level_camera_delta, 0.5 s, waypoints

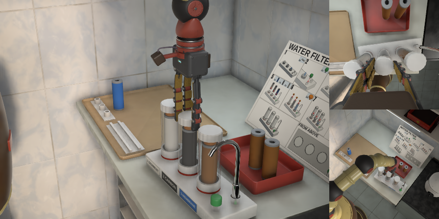R 54 482 984, 0 100 0, 41 0 -91, 54. Base. Camera 1471, -1 42 91, 100 1 0

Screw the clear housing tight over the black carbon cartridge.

R500500500500608499491 B500500500
